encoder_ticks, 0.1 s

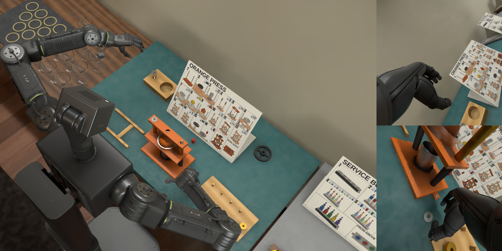R joints 52 57 -98 121 19 -49 60, 396 -159 42, -10 -6 -99, 87 47 -11, 25, tips 13 14 91, 13 65 91, 6 37 62, -8 34 55, -18 33 50. L joints 119 83 -117 109 113 -29 -22, 560 313 376, 35 -25 -90, -74 52 -43, 48, tips 12 -9 105, 17 -70 106, 3 -70 106, -11 -70 102, -23 -72 92. Torso joints 799. Base. Camera -141 -567 1622, 41 32 -85, 68 -73 5
2636,2700,931,3422,2267,1488,2735,25,13,14,91,13,65,91,6,37,62,-8,34,55,-18,33,50,3399,2993,715,3283,3329,1722,1797,48,12,-9,105,17,-70,106,3,-70,106,-11,-70,102,-23,-72,92,799,0,0,2048

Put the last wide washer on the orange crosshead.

2581,2723,952,3431,2147,1535,2783,22,13,15,90,13,63,91,6,37,62,-8,34,55,-18,33,49,3399,2992,715,3283,3328,1722,1798,48,13,-9,105,17,-70,106,3,-71,106,-11,-70,102,-23,-72,92,799,0,0,2048
